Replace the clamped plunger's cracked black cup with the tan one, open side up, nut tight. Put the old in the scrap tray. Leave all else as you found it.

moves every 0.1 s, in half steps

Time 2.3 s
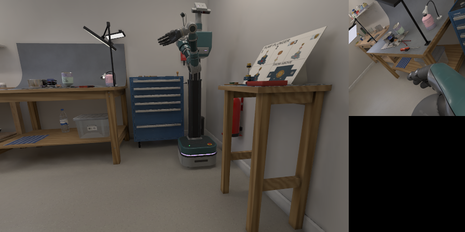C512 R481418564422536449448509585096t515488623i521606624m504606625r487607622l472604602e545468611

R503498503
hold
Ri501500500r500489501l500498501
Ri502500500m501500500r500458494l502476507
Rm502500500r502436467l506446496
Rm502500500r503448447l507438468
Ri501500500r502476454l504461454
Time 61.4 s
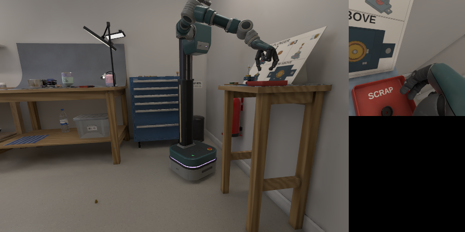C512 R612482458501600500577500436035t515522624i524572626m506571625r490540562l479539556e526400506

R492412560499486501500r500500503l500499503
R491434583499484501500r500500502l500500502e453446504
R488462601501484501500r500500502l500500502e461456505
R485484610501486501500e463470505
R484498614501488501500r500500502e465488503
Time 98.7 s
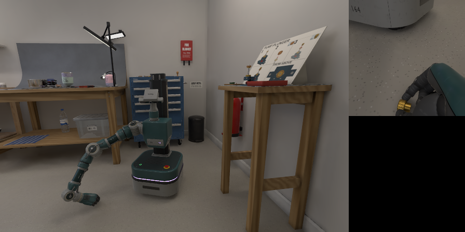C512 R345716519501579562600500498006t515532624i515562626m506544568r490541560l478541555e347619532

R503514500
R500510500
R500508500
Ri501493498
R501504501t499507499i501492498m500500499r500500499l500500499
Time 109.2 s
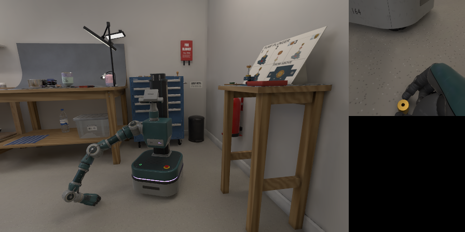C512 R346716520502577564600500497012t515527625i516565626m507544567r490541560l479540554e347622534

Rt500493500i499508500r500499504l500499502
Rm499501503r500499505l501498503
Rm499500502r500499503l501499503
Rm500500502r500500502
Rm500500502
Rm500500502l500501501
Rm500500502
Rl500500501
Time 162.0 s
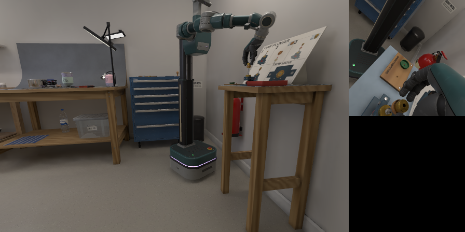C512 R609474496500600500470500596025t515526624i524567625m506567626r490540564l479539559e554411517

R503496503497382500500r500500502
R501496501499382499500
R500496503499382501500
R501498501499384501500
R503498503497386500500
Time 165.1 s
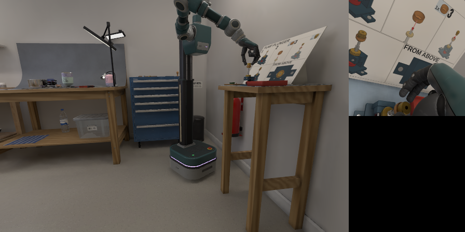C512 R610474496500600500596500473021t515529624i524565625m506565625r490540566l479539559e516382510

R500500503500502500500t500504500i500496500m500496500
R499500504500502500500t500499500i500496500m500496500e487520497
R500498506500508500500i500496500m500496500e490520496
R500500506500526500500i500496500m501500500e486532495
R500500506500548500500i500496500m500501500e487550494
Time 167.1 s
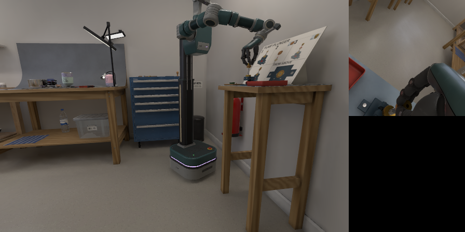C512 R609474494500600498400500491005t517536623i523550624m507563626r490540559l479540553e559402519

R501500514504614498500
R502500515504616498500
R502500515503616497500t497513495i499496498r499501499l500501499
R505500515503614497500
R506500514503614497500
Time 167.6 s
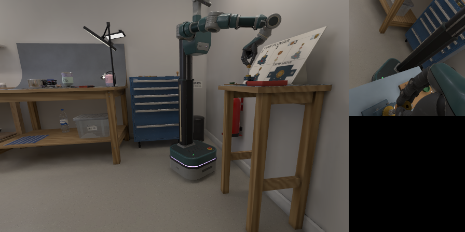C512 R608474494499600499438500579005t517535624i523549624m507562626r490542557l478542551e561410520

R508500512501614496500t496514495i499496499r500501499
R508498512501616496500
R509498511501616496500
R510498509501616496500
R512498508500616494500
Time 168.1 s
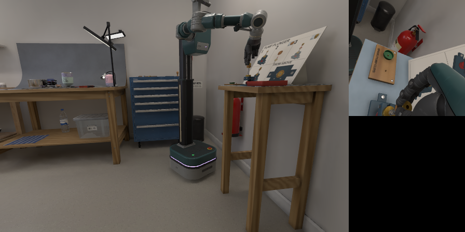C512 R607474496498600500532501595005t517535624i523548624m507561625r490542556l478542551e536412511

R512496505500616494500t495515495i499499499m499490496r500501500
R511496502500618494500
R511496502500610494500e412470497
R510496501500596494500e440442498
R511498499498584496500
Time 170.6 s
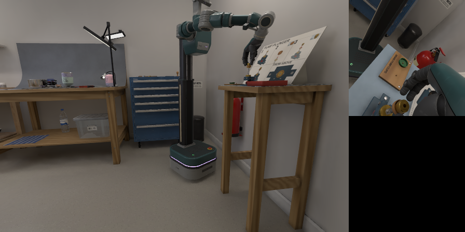C512 R609474496500600500475500597027t515526624i524569625m507567626r490541563l478539556e550409515

R503496503499380501500l500500502
R503498503499380501500r500500502
R503496503497382500500r500500501l500500502
R501496501499382499500r500500501
R500496503499382499500
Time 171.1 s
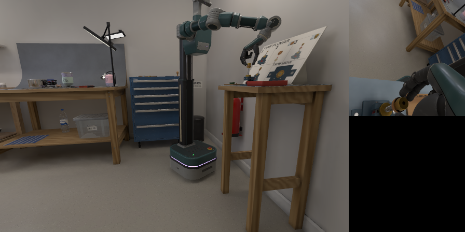C512 R610474495500600500404500529025t515527625i523567626m507567626r490540566l478539558e563405521

R503498503499382501500l501500501
R502498504499382501500
R503500505499384501500e464450484
R502498504499384499500
R502498504499384499500e441462477
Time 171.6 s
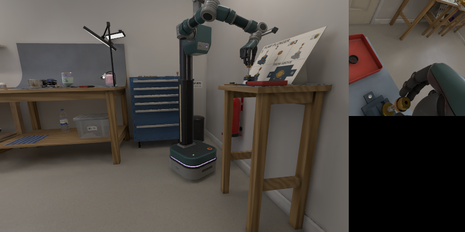C512 R610474496500600500426500433025t515527625i523567626m507568626r490540566l479539559e555394517

R500498506500384500500
R500500506499384501500
R500498506499384499500
R500498506499384499500
R499498504499384499500
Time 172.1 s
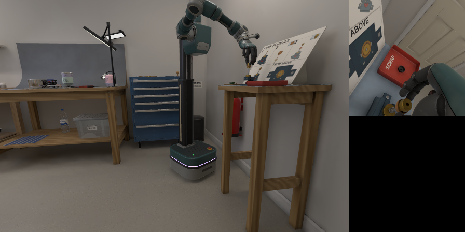C512 R610474496500600500518500402025t515527625i523567626m507568626r490540566l479539559e535387511

R499498504500386500500e399502488
R497498503500390500500
R499498501499396499500
R500498500500426497500
R501498499500466497500
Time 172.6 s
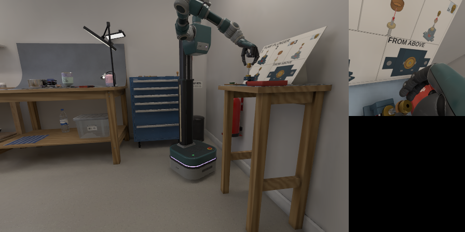C512 R609474497500600500584500446025t515527625i523567626m507568626r490540566l479539559e516385509

R503498500
hold
hold
Rt500505500i500495500m500495500e494514498
R500498503500502500500t500506500i500494500m500494500
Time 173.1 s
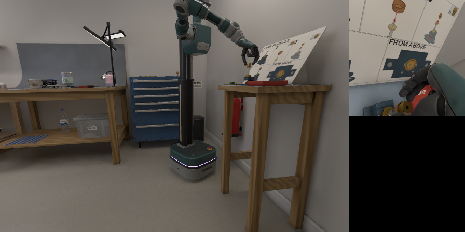C512 R610474497500600500584500446021t515529625i523565626m507565626r490540566l479539559e515386509

Rt500506500i500494500m500494500e491518498
R500500503500504500500t500506500i500494500m500494500
Rt500501500i500494500m499499500
R500500503500510500500t500500499i500494499e497516497
R500500503501546501500i500494500e510538495
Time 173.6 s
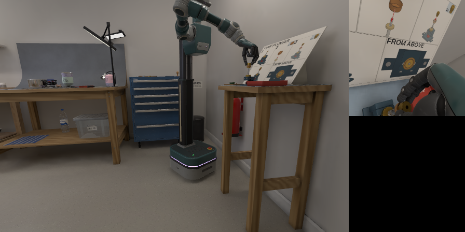C512 R610474497500600500581500441012t515531625i523555625m506563626r490540566l479539559e514389509

R500500503501586501500t500503499m500497499
R503500503500608500500t500509498i499497499m500494498r500500499
R503500503500614500500t501515496i498495497m500491496r500500497l500500497
R501500501500614500500t501518494i498494496m499488495
R499500501500614503500r500500497e600516514
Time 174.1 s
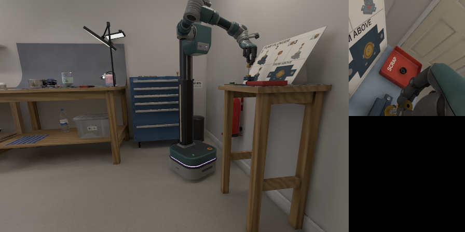C512 R611474496501600501501501400005t516537623i523551624m506564626r490540563l479539557e529396509

R497500503500614503500t500514495m499487494r500500497l501501498e600514520
R496498504500614503500i500497499m500486494r500500497l501501498
R495498506501614501500r500500497l501501498
R495500509501614501500r500500497l500500498e581516529
R496500507501614501500e578508532
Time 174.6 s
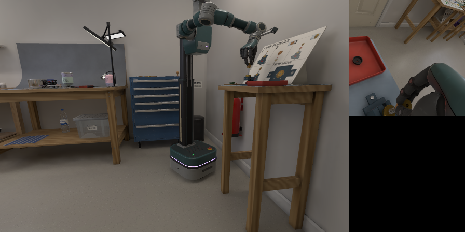C512 R610474495501600499417500444005t519538623i524552624m507564626r490540559l479540554e550401514

R498498509501614501500t496513495r500501497l500500498e567516533
R498498511503614500500
R498500511504614498500e548532527
R499500513504614498500t495513495r499501499l500501499e538528526
R501498514501614499500
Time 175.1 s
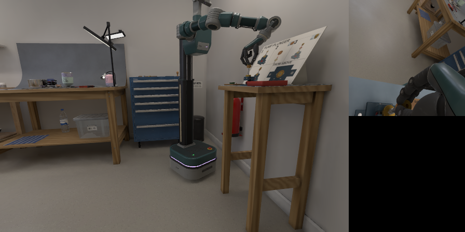C512 R609474494499600499408500540005t518537624i524551624m507563626r490542557l479541552e562405521

R502498515501614499500i499498499m499488495r499501499
R504498514503612497500
R504498514503612497500
R506498514501606496500
R508498512501570496500t494515495i499499500r500501499
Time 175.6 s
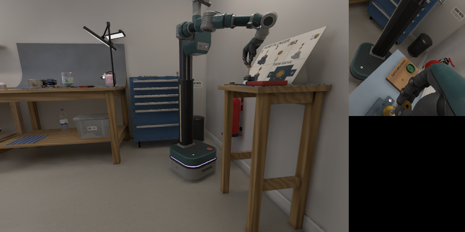C512 R608474495498600499478500598005t518536624i523551624m506562626r490542556l478541551e554410517

R509496511501530496500
hold
hold
Rt495512496m500492497
R512498508500490497500t498504499m500497499
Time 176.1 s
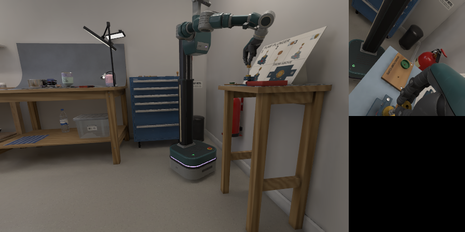C512 R607474495499600500484500599006t518535624i523551624m507562626r490543556l478542551e551411515

R512498508500456497500t500499500i500501500m500501500
R513498509500420497500t500499500m500501500
R513498509500398497500t499498500i500502500m500502500
R512498508500392497500t498498500i500502500m500503500
R510498506500392497500t497496499i500505499m500506499r500499501l500499501
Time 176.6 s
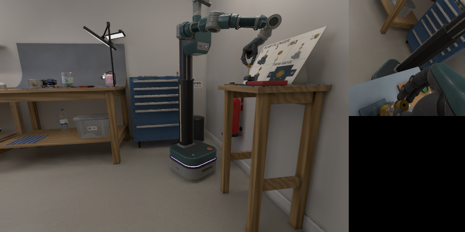C512 R609474495499600500423499564016t519531625i525559626m507565626r490543556l478541551e563409521

R506500505499392499500t496494499i499509498r500499502l500499504
R506500505499392499500t496494499i499509498m500502499r500498506l500499503
R503498503499392499500t498498500i498507499m500499500r500499504l501499506
R501496501499394499500i499505500
R500498503500394500500i499501500r500500502l501499504
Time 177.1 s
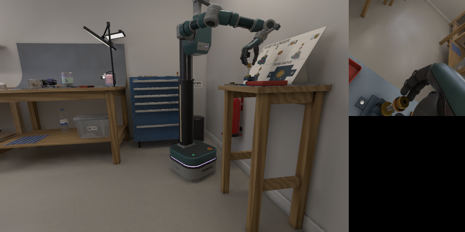C512 R610474496500600500403500477027t515526624i523570624m507567625r490541561l479540558e559401519

R502500504500394500500i501498501r500500502l500500502e462456482
R502498504497396500500i501497501r500500502
R502496504497396500500r500500502l500500501
R502498504500402500500r500500502
R502498504500436500500i500499500r500500502
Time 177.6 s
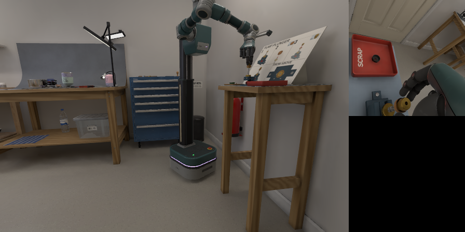C512 R610474496500600500456500410025t515527624i524567625m507567625r490541564l478539560e547391514

Rr500500502
hold
R502500504
R499500504500500500500
hold
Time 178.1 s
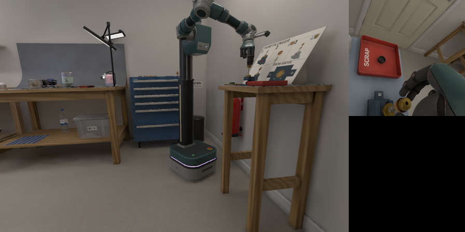C512 R610474496500600500460500408025t515527624i524567625m507568625r490541566l478539560e545390513

hold
Rm499499500
Rt500502500i500498500
R499498501500502500500t500504500i500496500
R497498500t500504500i500496500
R499498499500502500500t499504500i500496500m501500500
R500498500500502500500t499504500i500496500
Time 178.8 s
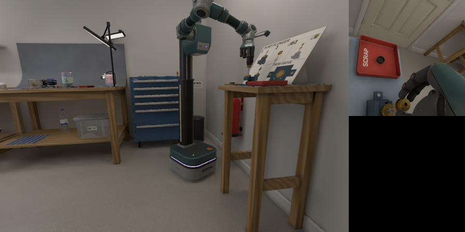C512 R610474495500600500459500409018t515531624i524562625m506567626r490541566l478539560e545390513

R500498503500504500500t500504500i500496500
R500498506500510500500t500504500i500495500
R500500503500538500500t500504500i499500500
R500500503500568500500t500502499i499498499m500498499
R500500503500588500500t501507497i499496498m499495498r500500498l501500498
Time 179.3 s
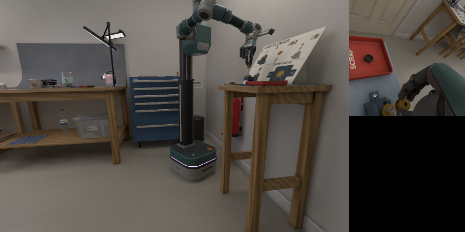C512 R610474495501600500432500426014t515534624i524561626m507566625r490541566l478539560e549393514

R499500501501592501500t502508497i499494498r500500497
R497498503501592501500t502509497i499494498m500496499l501500497
R496498504501592501500t502510497i499494498m500496499r500500497
R496498504500592500500t501512497i498493498m500495499r500500497l501500497
R496498504500586500500t502514495m500495498
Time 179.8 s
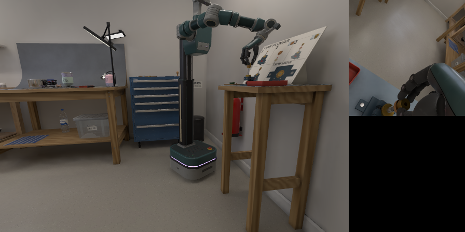C512 R610474495500600500400500498011t514535624i524559625m506564625r490540561l479539556e559401519

R498498506500556500500t502515495i498492498m500495498r500500497l500500498
Rl500500498
Rr500501497l500500498
Rl500501498
hold
R499500507500518500500r500501498l500501499
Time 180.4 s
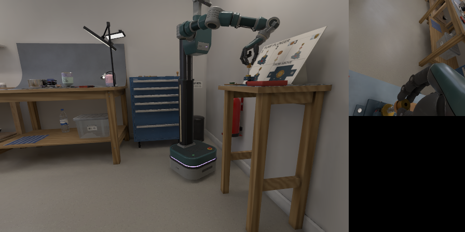C512 R609474494500600500401500515011t514535624i524558625m506564624r490541558l479540552e561404520

R499500507500550500500
R498500509501576501500
R498500509503588500500t504515494r499501499l500501499
R498500509501590499500
R496498510501590499500
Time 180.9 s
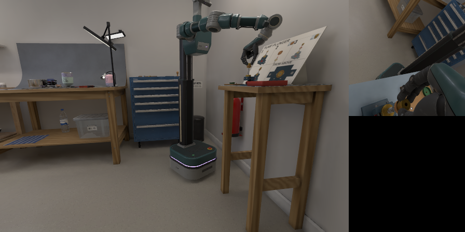C512 R609474494499600500428500569010t512535623i524557625m506564624r490542556l478541551e563409521

R498498511500590500500t506516495r500501500
R501498511500590500500
R502498513500572497500t508517494i499497498
R503498511500538497500t505516495i499499499m499494498
R508496509t500514495m499492498
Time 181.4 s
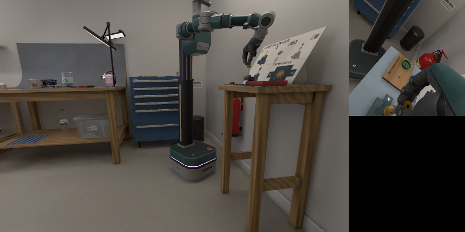C512 R607474495499600500483500599003t520540622i523553623m506564624r490543556l478542551e550411515

Rt496510497i500499500
R509498508t494509497
Rt495507498m500495498
R509496508t498503499i499500500m500498499
R509492508t500500499i500501500m500501500
R509488508t500499499i500502500m500502500
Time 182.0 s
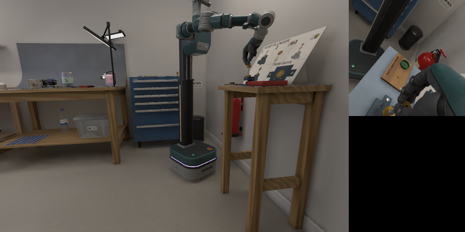C512 R608474495499600500484499599005t522538623i523554624m506563625r490543556l478542551e551411515

R507484507t499499499i500502500m500503500
R506482505t498499500i500502500m500503500
R503486503t497494500i500507500m500506500r500499501l500499501
Rt494485501i500515501m500511500r500500503
Rt494485501i500514501m500508500r500499504l501498505
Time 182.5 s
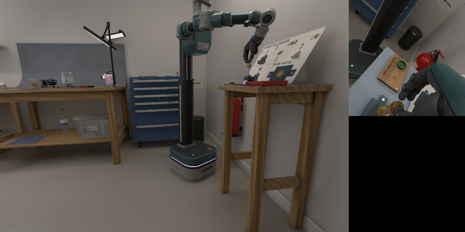C512 R609471496500600500483500599020t520531623i523562624m506570625r490542557l478541552e551410515

Ri500510501m500504500r500497504l501499504
Rm500499501r500498506l501498504
Ri500502501l500500504
Rr500500504l500500504
Ri500501500l500500502
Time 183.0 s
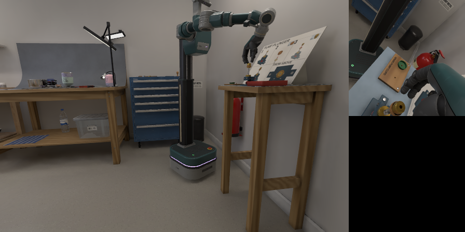C512 R609471495500600500483500599037t516520624i523573626m506573626r490540564l478539558e550410515

R499498504t499500501r500500502l501500501
Rr500500501
hold
R499498504
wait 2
R499476504t500495499i500505500m500505499
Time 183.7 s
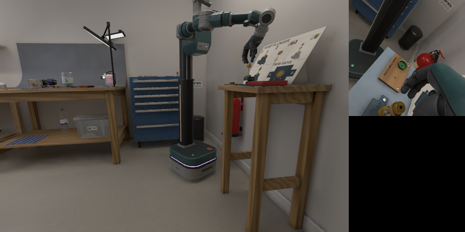C512 R608471495500600500483500599038t515520625i523573625m506573626r490540566l479539559e550410515

R498456506499500499500t500490499i500510500m500511499
R495448509491500492500t500490500i500510500m500510500
R492458512484500485500t500493500e438464480
R488460513476502479500
R488462516476502476500m500501500
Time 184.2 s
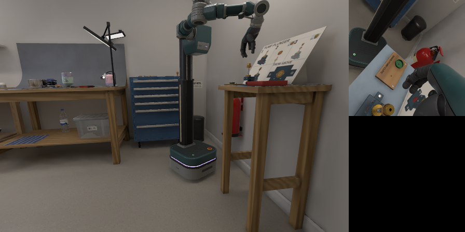C512 R607460496511599487485514598059t515510624i523584625m506584625r490540566l479539559e538402510

R488462516474500475500
R490462515473500476500
R490462515473500476500
R491462516474500475500
R490462515474500475500
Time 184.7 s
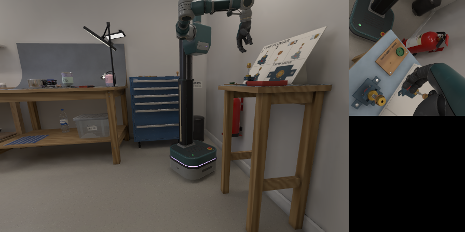C512 R605450499532589466490539592059t515510624i523584625m506584625r490540566l479539559e519396508

R488464516473500476500
R488464516473500476500
R490464515472500475500
R491466513474500475500
R491468513476500476500
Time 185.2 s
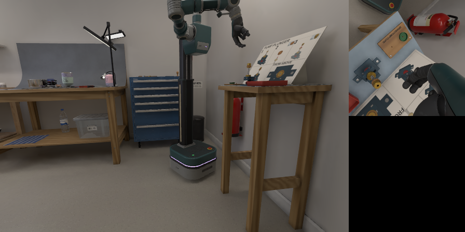C512 R603440501550567446503561579059t515510624i523584625m506584625r490540566l479539559e501394510

R494478510484500485500
hold
R503498503
hold
hold
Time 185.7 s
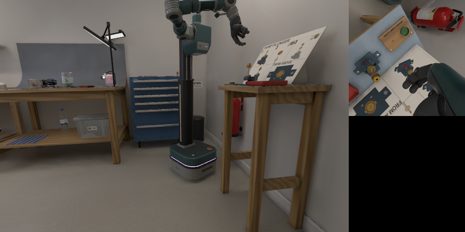C512 R603439501552565444504564577059t515510624i523584625m506584625r490540566l479539559e500393510

hold
hold
hold
hold
hold
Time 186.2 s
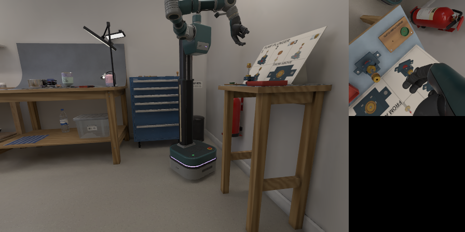C512 R603439501552565444504564577059t515510624i523584625m506584625r490540566l479539559e500393510

hold
hold
hold
hold
hold
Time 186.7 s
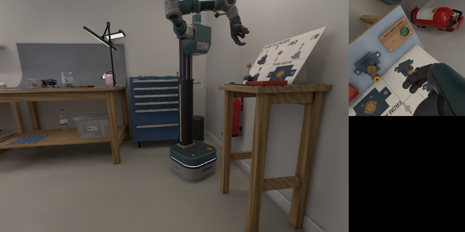C512 R603439501552565444504564577059t515510624i523584625m506584625r490540566l479539559e500393510

done
